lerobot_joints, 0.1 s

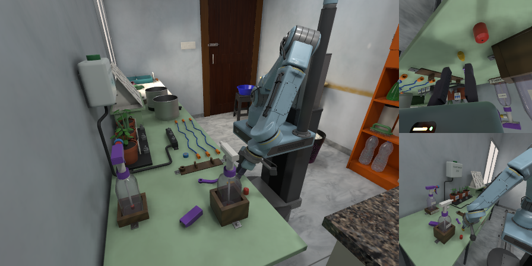R joints -74 45 -26 111 -22 28 88, 410 358 56, 37 -18 -91, 43 90 0, 27. Torso joints 494. Camera 715 845 523, -28 -85 -45, -94 33 -4
{"j1.pos": -73.8, "j2.pos": 45.0, "j3.pos": -26.2, "j4.pos": 111.0, "j5.pos": -22.3, "j6.pos": 27.7, "j7.pos": 87.7, "grip.pos": 37, "t1.pos": 494.1}

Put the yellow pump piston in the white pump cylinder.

{"j1.pos": -72.9, "j2.pos": 47.5, "j3.pos": -26.0, "j4.pos": 110.7, "j5.pos": -21.4, "j6.pos": 25.2, "j7.pos": 88.8, "grip.pos": 37, "t1.pos": 494.1}
